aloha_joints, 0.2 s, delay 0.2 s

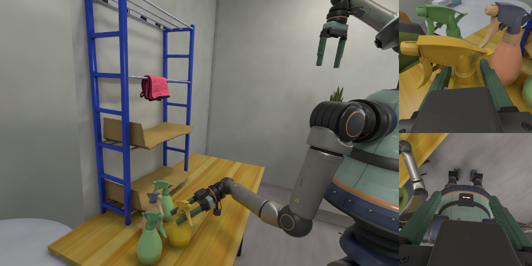R joints 157 -1 -103 56 -25 115 -115, 284 16 1425, 0 0 -100, 0 -100 0, 80. L joints -1 11 13 88 -58 -84 89, 307 576 852, -13 93 -35, 99 14 -1, 47. Torso joints 420. Camera -319 743 1313, 91 -34 -22, -34 -94 6
[-0.026, 0.195, 0.233, 1.528, -1.019, -1.474, 1.546, 0.58, 2.738, -0.020, -1.799, 0.975, -0.431, 2.010, -2.011, 1.00, 0.420]

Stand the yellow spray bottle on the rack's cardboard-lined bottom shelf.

[-0.026, 0.195, 0.233, 1.528, -1.019, -1.474, 1.545, 0.11, 2.738, -0.020, -1.799, 0.976, -0.431, 2.010, -2.011, 1.00, 0.420]
